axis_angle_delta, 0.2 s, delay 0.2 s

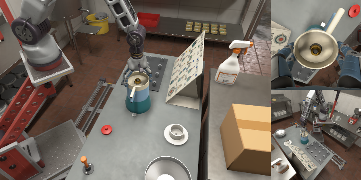R 547 -350 971, 0 0 -100, -95 32 0, 110, tips 18 -63 147, 18 63 147, -18 63 147, -18 -64 146. Base. Camera 153 -955 1625, 37 60 -71, 83 -55 -3

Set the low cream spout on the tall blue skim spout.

position: 0.0 0.0 0.3; rotation: 0.98 0.18 -0.12 0.1; gripper: 11.5; thumb: 0.0 -0.4 0.1; index: 0.0 0.3 0.1; middle: 0.0 0.3 0.1; ring: 0.0 -0.3 0.1
base: 0.0 0.0 0.0
